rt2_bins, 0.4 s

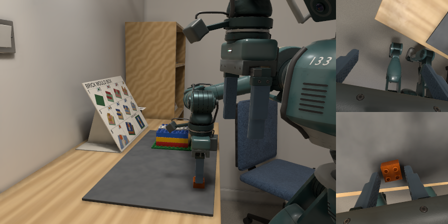R 351 -73 42, 0 -1 -100, -16 -99 1, 43. L 350 226 272, 0 0 -100, 0 -100 0, 110. Base. Camera 499 632 368, -8 -98 -20, -100 8 2

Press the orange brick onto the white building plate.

0 128 128 119 128 128 128 156 128 128 128 128 128 128 0 128 128 128
